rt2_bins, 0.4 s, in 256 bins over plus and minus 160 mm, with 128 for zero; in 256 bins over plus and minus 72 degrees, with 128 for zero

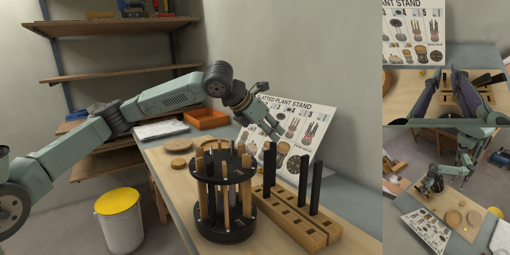R 915 62 1040, 70 7 -71, 11 -99 0, 21. Base. Camera 532 -453 1272, 24 92 -31, 95 -28 -9

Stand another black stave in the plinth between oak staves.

0 128 128 124 128 128 128 210 128 128 128
